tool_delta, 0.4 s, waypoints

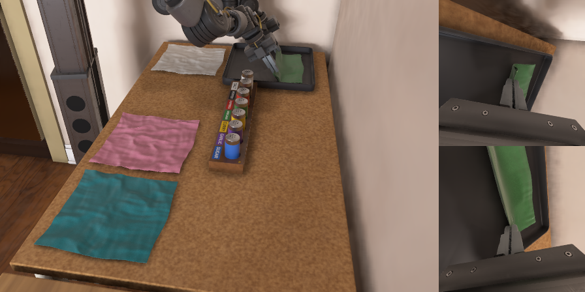R 202 635 1295, 56 82 -9, 81 -57 -13, 2. L 231 633 1474, 57 82 -9, 81 -57 -13, 2. Base. Camera 677, 0 61 80, 100 0 0

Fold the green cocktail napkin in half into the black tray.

R500478505500500500498 L500477504500500500498 B500500500
